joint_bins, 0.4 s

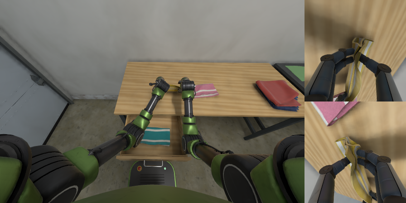R joints 1 19 97 -11 -56 -162, 712 -245 874, 37 0 -93, -90 26 -36, 4, tips 0 -11 143, 12 11 145, -12 9 145. L joints -30 31 77 -35 -56 -141, 720 -61 873, 38 0 -93, 92 5 38, 3, tips 0 11 143, 12 -9 144, -12 -9 144. Torso joints 538. Base. Head 0 54. Camera 108 -1 1534, 58 0 -82, 0 -100 0

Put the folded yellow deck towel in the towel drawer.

122 116 162 124 120 129 0 128 128 128 128 128 128 128 128 128 125 110 173 123 115 123 0 128 128 128 128 128 128 128 128 128 128 128 128 128 128 128
